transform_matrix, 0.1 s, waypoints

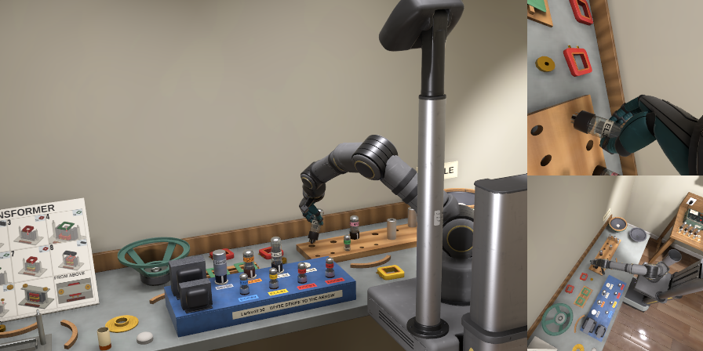R 574 153 109, 5 -45 -89, 96 27 -8, 26, tips 12 21 104, 17 58 105, 4 61 105. Base. Camera -1118 843 793, 92 -29 -28, -31 -95 -5
matrix: -0.275 0.960 0.050 0.574 0.850 0.267 -0.453 0.153 -0.448 -0.082 -0.890 0.109; gripper: 0.026; thumb: 0.012 0.021 0.104; index: 0.017 0.058 0.105; middle: 0.004 0.061 0.105
base: 0.000 0.000 0.000

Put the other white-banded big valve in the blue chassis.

matrix: -0.229 0.971 0.076 0.577 0.795 0.231 -0.561 0.155 -0.562 -0.068 -0.824 0.113; gripper: 0.011; thumb: 0.013 0.029 0.103; index: 0.018 0.052 0.104
